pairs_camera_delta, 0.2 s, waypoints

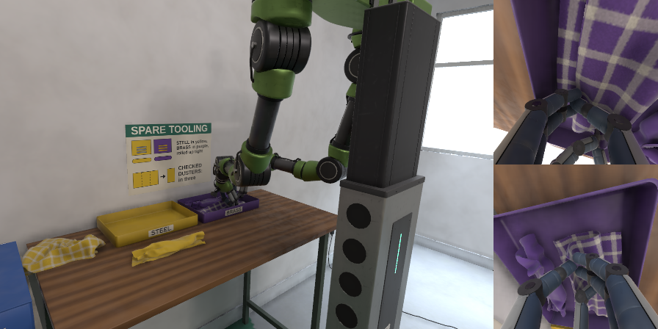R -51 153 1435, -32 92 24, 56 39 -73, 0, tips 0 -8 146, 12 4 146, -12 6 148. L -67 196 1377, 34 88 33, -71 1 70, 0, tips 0 1 142, 12 -1 145, -12 -1 145. Base. Camera 1344, 4 -98 -21

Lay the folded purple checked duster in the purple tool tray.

R: position x=+0 y=+0 z=+0 rotation rx=+2.0 ry=-0.3 rz=+1.7 thumb thumb_x=+0 thumb_y=+27 thumb_z=-16 index index_x=+0 index_y=-19 index_z=-10 middle middle_x=+0 middle_y=-24 middle_z=-13 | L: position x=+0 y=+0 z=+0 thumb thumb_x=+0 thumb_y=-17 thumb_z=-11 index index_x=+0 index_y=+15 index_z=-8 middle middle_x=+0 middle_y=+15 middle_z=-8 | base forward=+0 left=+0 turn_left=+0.0
